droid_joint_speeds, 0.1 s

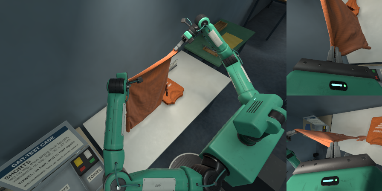R joints 92 41 -45 82 -78 94 35, 661 -216 1572, 27 64 -72, 32 -76 -56, 3. L joints 120 49 -88 91 -69 69 -84, 661 206 1582, 48 -51 -71, -57 44 -70, 4. Torso joints 878. Base. Camera 182 487 2240, 44 -36 -82, -68 -73 -4

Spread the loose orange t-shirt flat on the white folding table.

[0.00, 0.00, 0.00, 0.00, 0.00, 0.00, 0.00, 0.95, 0.00, 0.00, 0.00, 0.00, 0.00, 0.00, 0.00, 1.00, 0.000, -0.001, -0.013, 0.02]
